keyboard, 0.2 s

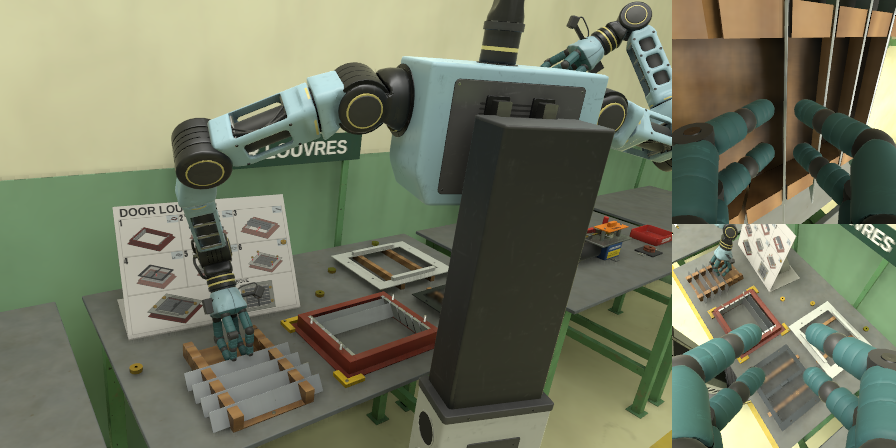R 503 69 1258, -76 65 1, 1 1 100, 30, tips 19 -23 131, 19 23 131, -19 23 131, -19 -23 131. L -150 645 914, 33 82 -47, 47 -58 -67, 13, tips 19 15 131, 19 -15 131, -19 -15 131, -19 15 131. Base. Camera 685, 3 35 94, 100 -9 0

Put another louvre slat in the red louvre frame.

L> d2 f3 s2 x1
